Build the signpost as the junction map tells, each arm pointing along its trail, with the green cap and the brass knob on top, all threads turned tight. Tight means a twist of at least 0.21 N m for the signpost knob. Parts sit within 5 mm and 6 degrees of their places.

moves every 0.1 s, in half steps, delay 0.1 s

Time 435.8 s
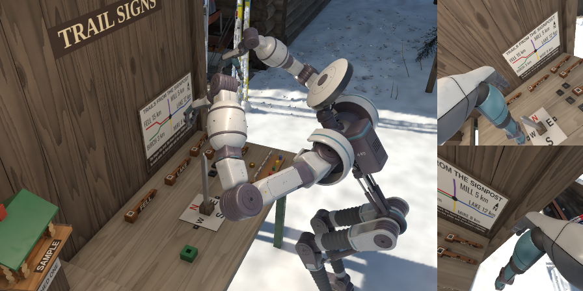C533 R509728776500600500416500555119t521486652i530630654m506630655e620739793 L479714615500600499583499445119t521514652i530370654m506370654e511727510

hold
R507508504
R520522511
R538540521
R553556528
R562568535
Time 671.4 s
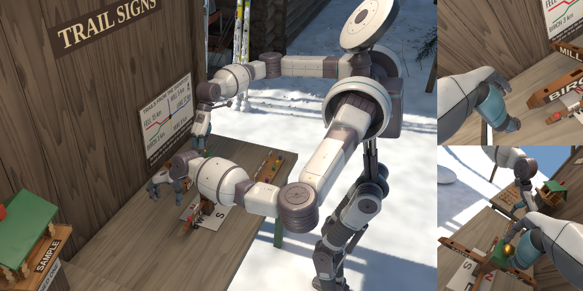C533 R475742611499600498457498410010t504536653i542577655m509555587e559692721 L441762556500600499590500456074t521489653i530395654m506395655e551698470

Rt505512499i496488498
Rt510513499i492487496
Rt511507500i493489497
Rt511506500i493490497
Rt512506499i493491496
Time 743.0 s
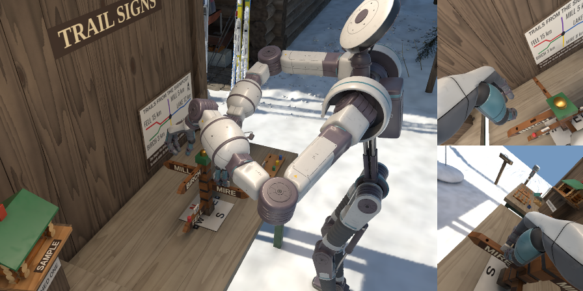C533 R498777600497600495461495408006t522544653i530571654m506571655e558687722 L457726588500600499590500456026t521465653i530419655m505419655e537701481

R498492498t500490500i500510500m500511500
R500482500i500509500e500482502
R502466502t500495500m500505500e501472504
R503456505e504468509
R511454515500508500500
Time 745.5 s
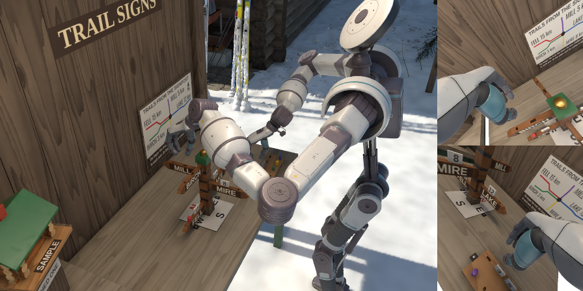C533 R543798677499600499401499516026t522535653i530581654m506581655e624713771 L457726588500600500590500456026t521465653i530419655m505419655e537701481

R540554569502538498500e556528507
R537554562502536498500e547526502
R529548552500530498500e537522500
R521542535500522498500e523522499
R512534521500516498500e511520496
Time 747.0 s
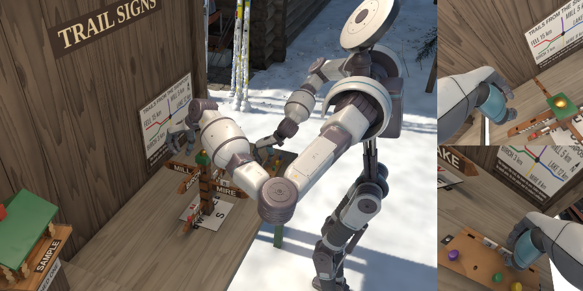C533 R551818691500600500410500544026t522535653i530581654m506581655e636724770 L457726588500600499590500456026t521465653i530419655m505419655e537701481

R500520500
R500514500e492504498
Re492500498 Le498494500
hold
hold
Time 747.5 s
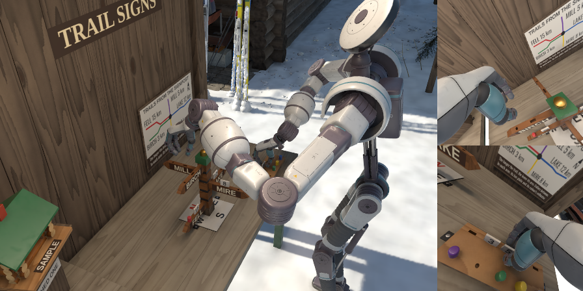C533 R551821691500600500410500544026t522535653i530581654m506581655e635725770 L457726588500600499590500456026t521465653i530419655m505419655e537701481

hold
hold
hold
Rt500503500i500497500m500496500
Rt500505500i500496500m500495500
Ri500496500m500495500
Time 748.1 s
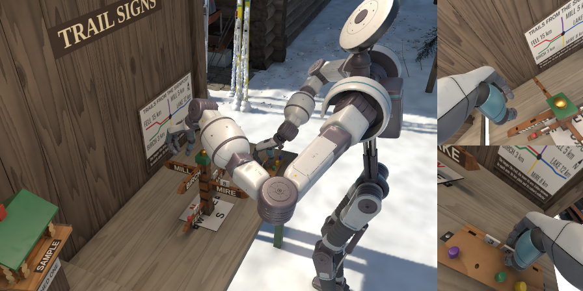C533 R551821691500600500410500544021t522537653i530579654m506578655e635725770 L457726588500600499590500456026t521465653i530419655m505419655e537701481

Rt500504500i500495500m500495500
Rt500503500i500495500m500495500
Rt500503500i500495500m500495500
Rt499503500i500495500m500494500
Rt499503500i500495500m500494500
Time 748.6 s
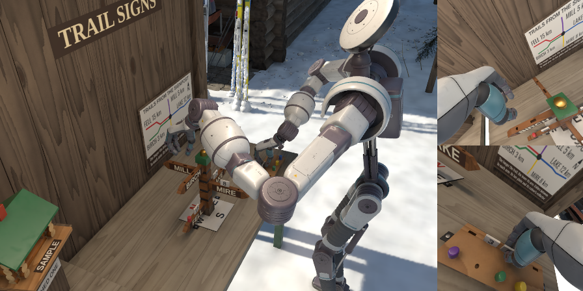C533 R551821691500600500410500544007t521543653i530571655m506569655e635725770 L457726588500600499590500456026t521465653i530419655m505419655e537701481

Rt500504500i500495500m500494500
Rt500504500i500495500
Rt501504499i500497499m500498499
Rt502514495i500491496m500495497
R500502500t503524491i499485493m501492495
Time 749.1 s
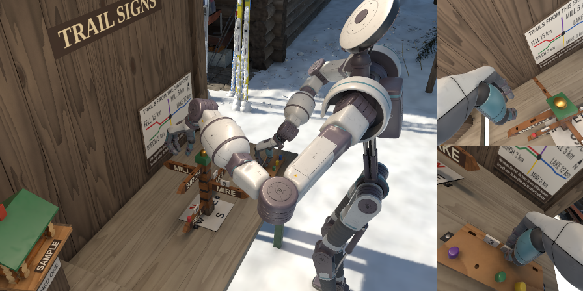C533 R551821691500600500410500544001t522545653i530567654m506566655e635725770 L457726588500600499590500456026t521465653i530419655m505419655e537701481

Rt503526489i499484492m501491494
R500496500t503526490i499483493m501490495
R500490500
R500482500
R500472500
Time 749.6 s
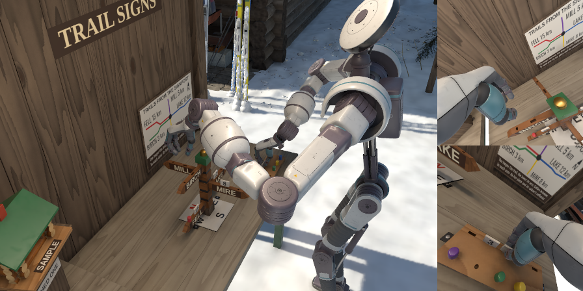C533 R551818691500600500410500544000t522546653i529567654m506566654e636724770 L457726588500600499590500456026t521465653i530419655m505419655e537701481

R490462500502496500500
R469454499502488500500e484468509
R444448495500476500500e468456507
R418442492500468498500e455448506
R405442487498464498500e444448502
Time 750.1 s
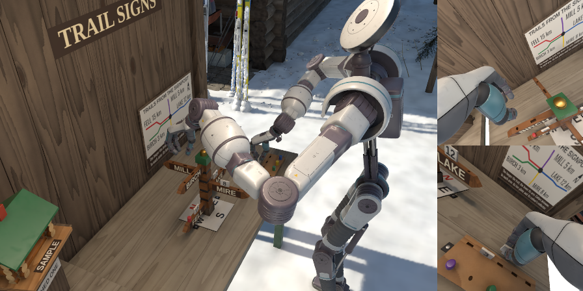C533 R538806689500600501404500527000t522546653i529567654m506566654e630716771 L457726588500600499590500456026t521465653i530419655m505419655e537700481

R398438481498462500500e437446498
R399440475498462500500e434446493
R400440469500462502500e429446488
R401440465500462502500
R405444460498462500500
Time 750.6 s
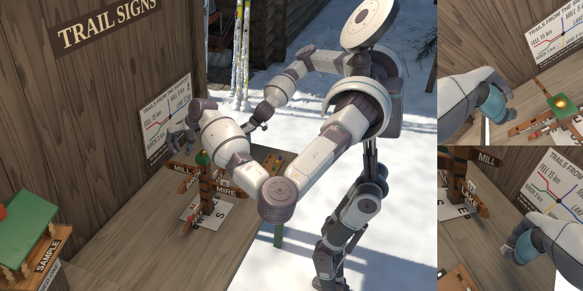C533 R515792683500600501400500497000t522546653i529567654m506566654e612702769 L457726588500600499590500456026t521465653i530419655m505419655e537701481

R403442455498462500500
R406442452500462502500e420438465
R410444447500462502500
R410444443498462502500
R416448436498462500500
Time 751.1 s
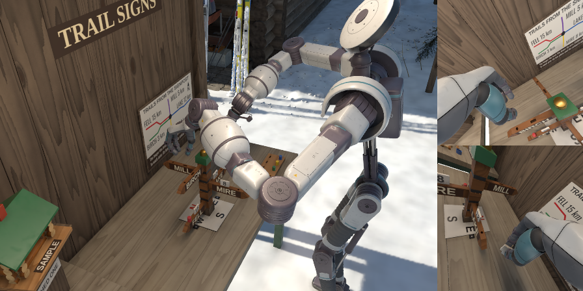C533 R491778670500600501407500463000t522546653i529567654m506566654e591687759 L457726588500600499590500456026t521465653i530419655m505419655e537700481

R417448434500462500500e419448441
R420446428500462500500e422456435
R423450425500464500500e427476432
R426452420498464500500e432498429
R431454417498462502500e435514424
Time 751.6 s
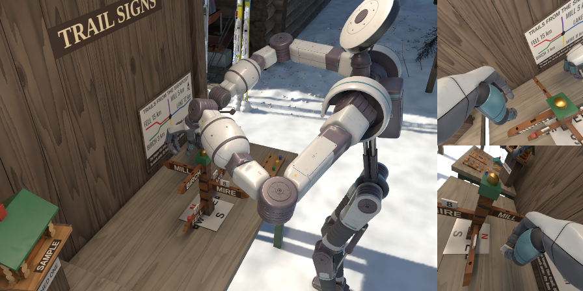C533 R471765651501600501424501435000t522546653i529567654m506566654e572679742 L457726588500600499590500456026t521465653i530419655m505419655e537701481

R434458411500462502500e437522418
R439460408500462502500e436526410
R447472408500464500500e441528409
R455476418500468502500e450522413
R468488433500476502500t502525490e462518426
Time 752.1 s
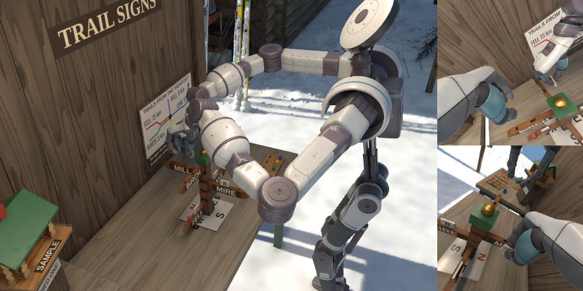C533 R457756628500600500449500414000t522546653i529567654m506566654e557685719 L457726588500600499590500456026t521465653i530419655m505419655e537701481

R482502455500484502500
R491508475500490502500
R496506491
hold
R500500502
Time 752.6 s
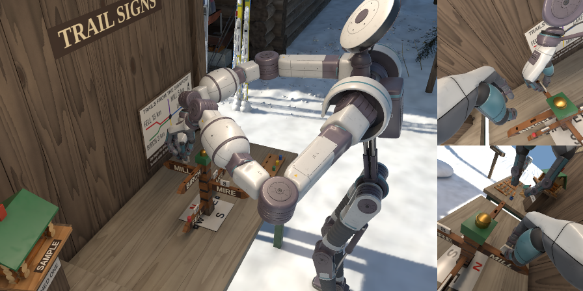C533 R454756621500600500456499410000t521546652i529567654m506566655e553688711 L457726588500600499590500456026t521465653i530419655m505419655e537700481

hold
hold
hold
R500504502500498500500
R500506502498494500500
R500508502496492499500
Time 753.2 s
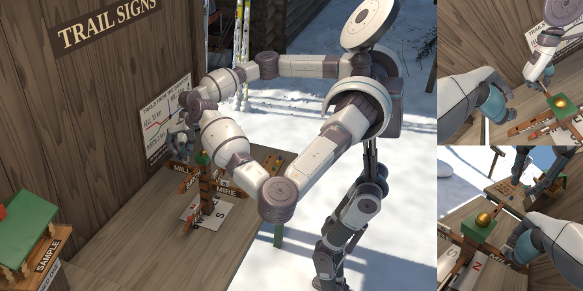C533 R454757622500600499459499409000t521546652i529567654m506566655e553689711 L457726588500600499590500456026t521465653i530419655m505419655e537700481

R498508502498494500500
R500506500498494500500
R500504498498496500500
R498506500
R496510499
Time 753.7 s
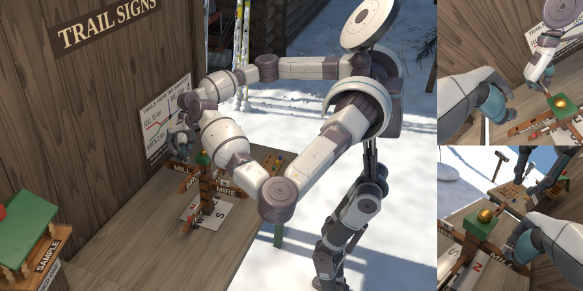C533 R454759622500600497462497408000t521546652i529567654m506566655e553692710 L457726588500600499590500456026t521465653i530419655m505419655e537700481

R494510499
R495510497
R498510500
R500512500
R502514502
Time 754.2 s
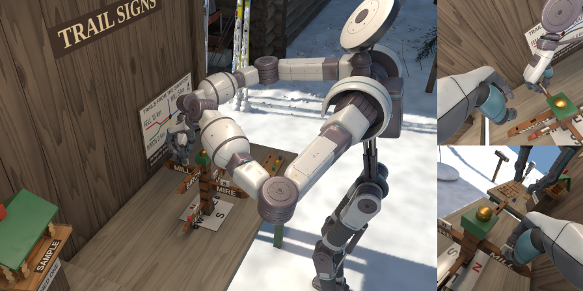C533 R453761621500600497462498408000t521546652i529567654m506566655e553694709 L457726588500600499590500456026t521465653i530419655m505419655e537700481

R500512502
R500512502
R500510500
R500506500
hold
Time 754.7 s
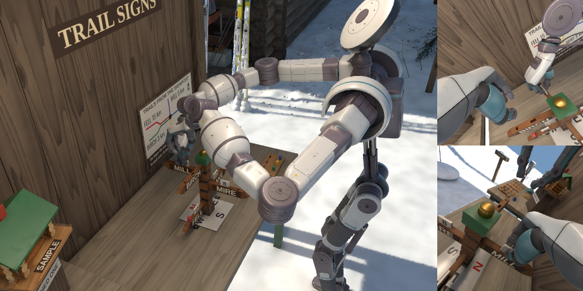C533 R453763621500600497462497408000t521546652i529567654m506566655e553695709 L457726588500600499590500456026t521465653i530419655m505419655e537700481

hold
hold
Rt501519493i500487494m500492496
R500502502t500506498i500495498m500497499
Rt500499500i500501500m500501500
hold
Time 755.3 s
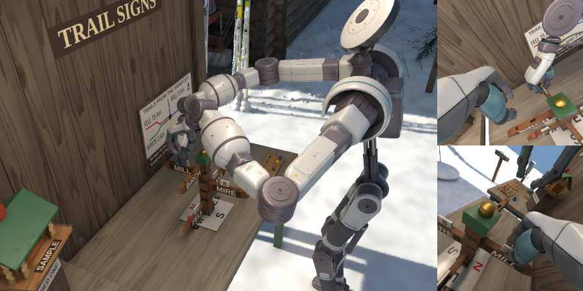C533 R453763621500600497462497408002t521545653i530568654m506567655e553695709 L457726588500600499590500456026t521465653i530419655m505419655e537700481

Ri500501500m500501500
Rt500500499i500501500m500501500
Rt500498500i500503500m500503500
Rt500493500i500508500m501509500
R500492500t500489501i500511500m500513500
R500482500t500492501m500510500
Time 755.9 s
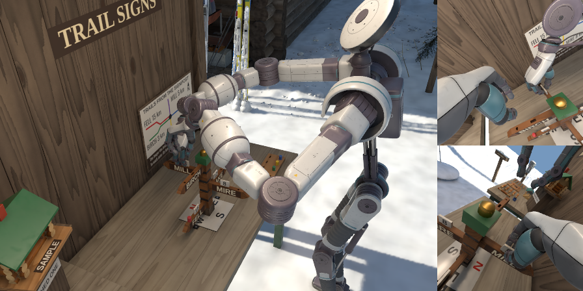C533 R453763621500600497462497408017t521538653i529576654m506576655e553695709 L457726588500600499590500456026t521465653i530419655m505419655e537700481

R500466502t500497500i500504500e497474505
R503456505t500501500m500501500
R507454524
R516460547 L500496502
R528466576e532480567 L503480507
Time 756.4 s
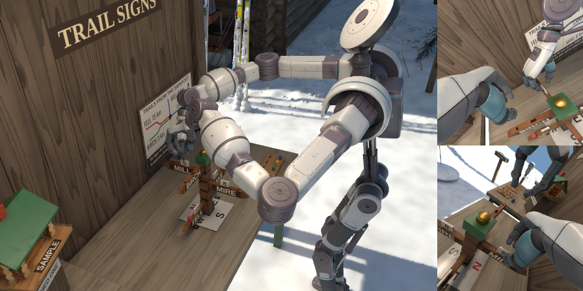C533 R454753626500600498462498408024t521536653i530580655m506581655e555689714 L457726588500600500590500456026t521465653i530419655m505419655e537700481

R538466595e543480582 L504464519
R546472605e553484590 L512460546
R554490605e558496589 L522476575
R559506602e562504586 L530502595
R562512598e567508583 L536524603
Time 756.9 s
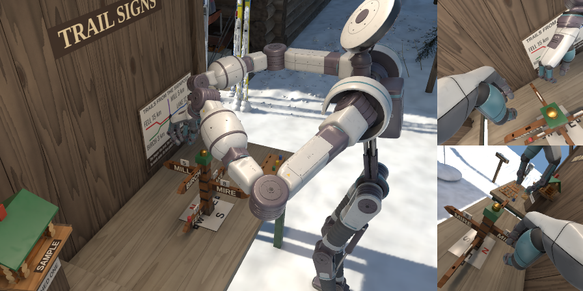C533 R468749654499600497461497408024t521536653i530580655m506581655e568686737 L462720604500600500590500456026t521465653i530419655m505419655e528706492

R565522595e571512578 L543542600
R567532591e572516572 L549550593
R568536587e573518566 L551554590
R569540583e576518560 L552558586
R572546580500506498500e581518559 L555564582
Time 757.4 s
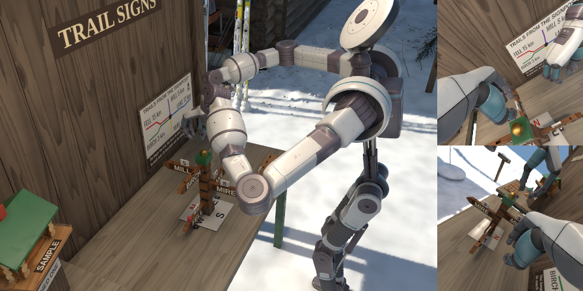C533 R483757674500600497462497408024t521536653i530580655m506581655e587690756 L473732625500600499590500456026t521465653i530419655m505419655e521718509

R571548578500516498500e587512559 L556566578
R573552574500528498500e595508559 L559570575
R574556572500536498500e600502558 L560570571
R574556570500538500500e601500552 L563570568
R577558569500540500500e600500545 L567572565
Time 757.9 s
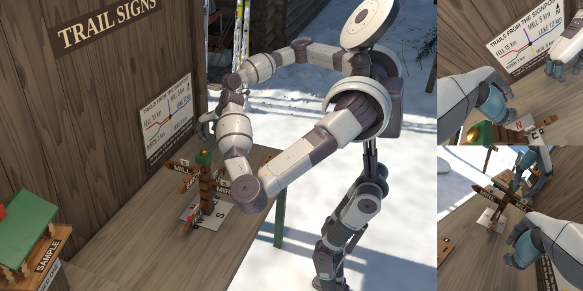C533 R502770694500600498440498420024t521536653i530580655m506581655e612692771 L487749645500600499590500456026t521465653i530419655m505419655e519732524

R577556567502540500500e600498539 L566570562
R578556565502540498500e597500532 L568574561
R580558563500540498500e596506528 L569578557
R580556561500540500500e599510523 L570576553
R585554560500540500500e602514519 L573576549
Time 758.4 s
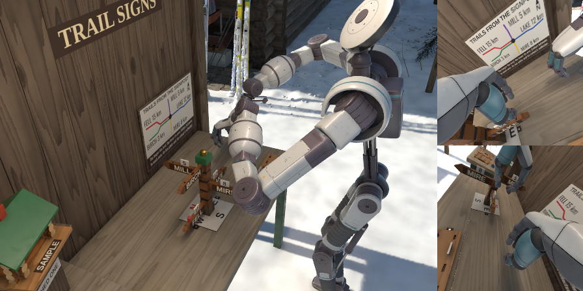C533 R522785711500600499416499446024t521536653i530580655m506581655e637693779 L505768660500600500590500456026t521465653i530419655m505419655e523745537

R587544561502540500500 L573574547
R595538561500540498500 L576578544
R595526559500538498500 L577578542
R589514559502538498500 L577576540500500500500e534544539
R582512556502534498500 L580580537e537542537
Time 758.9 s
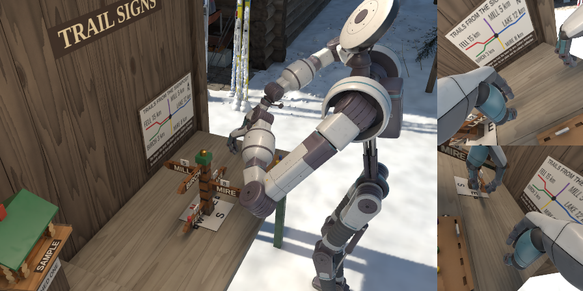C533 R545793726500600500402500478024t521536653i530580655m506581655e665695781 L524788671500600499590500456026t521465653i530419655m505419655e531759548

R563510547500526500500 L577578532e540544532
R547512535500518500500 L578582528e545546529
R525508518500510498500 L569576522e542540522
R506502508 L558566517e537532517
L543552510
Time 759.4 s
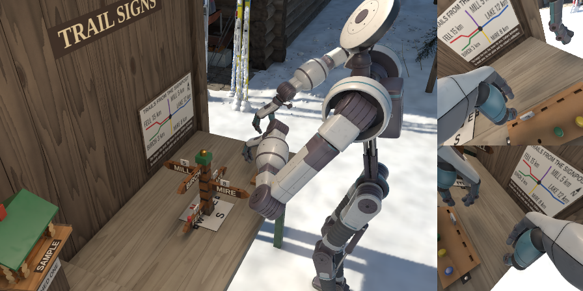C533 R555795734500600500400500493024t521536653i530580655m506581655e677694781 L542807678500600499590500457026t521465653i530419655m505419655e542769555

L525540506
L512520503
L504508501
hold
hold
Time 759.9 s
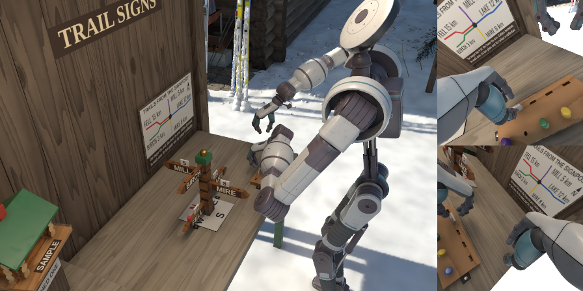C533 R555795734500600500400500493024t521536653i530580655m506581655e677694781 L546812679500600500590500456026t521465653i530419655m505419655e545772555

L501510496
L501520494
L501528494
L500528498
L500526500
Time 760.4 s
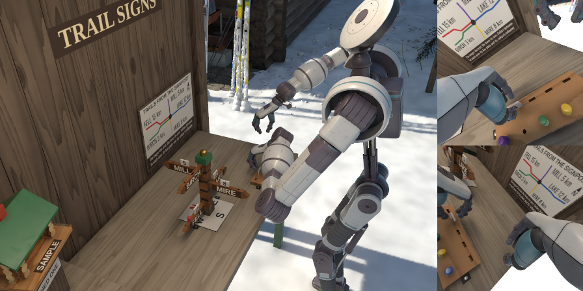C533 R555795734500600500400500493024t521536653i530580655m506581655e677694781 L546817678500600499590500457026t521465653i530419655m505419655e546772554

L500520500e500500498
L500510500
hold
hold
L500500500t500497500i500505500m500504500
Lt500495500i500506500m500506500
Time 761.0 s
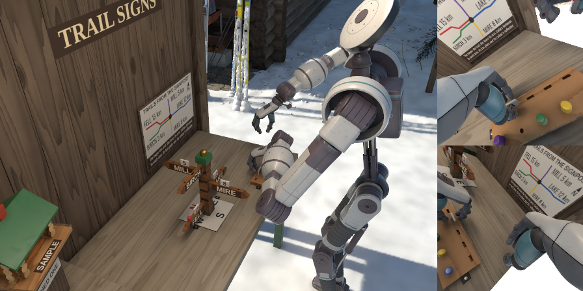C533 R555795734500600500400500493024t521536653i530580655m506581655e677694781 L546820678500600500590500457025t521465653i530420655m505419655e546773553

Li500507500
Lt500496500i500507499m500506499
Lt500496500i500507499m500506499
Li500506500m500505500
Lt500496500i500504500m500504500
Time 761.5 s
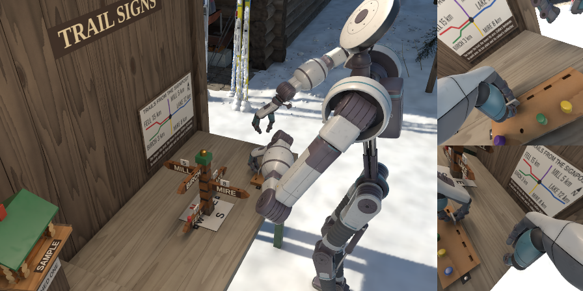C533 R555795734500600500400500493024t521536653i530580655m506581655e677694781 L546820678500600500590500457007t521458653i530431655m505429654e546773553

Lt500496500i500505500m500504500
Lt500496500m500505500
Lt500499500i500501500m500502500
Lt501490497i499507497m501502499
Lt502479492i499513494m501504497
